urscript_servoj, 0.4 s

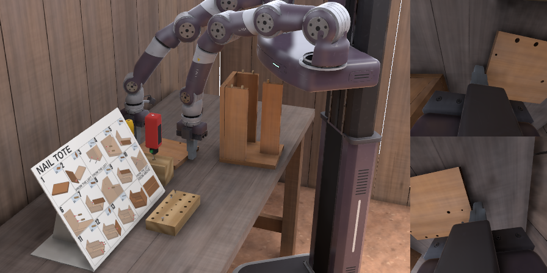R joints 12 92 20 31 0 37 -61, 536 -294 784, 0 0 -100, 75 -66 0, 0. L joints -47 92 1 65 0 21 96, 362 -141 784, 0 0 -100, 75 -66 0, 0. Torso joints 877. Base. Camera 738 1562 1663, -22 -88 -42, -97 24 0
servoj([0.2158, 1.6021, 0.3437, 0.5490, 0.0008, 0.6441, -1.0673]) # right
rq_move(255) # right
servoj([-0.8287, 1.6116, 0.0227, 1.1415, 0.0069, 0.3625, 1.6730]) # left
rq_move(255) # left
set_torso([0.877])
set_base([0.000, 0.000, 0.0000])

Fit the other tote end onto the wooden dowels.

servoj([0.2034, 1.5909, 0.3802, 0.5691, 0.0006, 0.5938, -1.0548]) # right
rq_move(254) # right
servoj([-0.8249, 1.6851, -0.0089, 1.0390, 0.0062, 0.4177, 1.6699]) # left
set_base([0.000, 0.000, -0.0001])
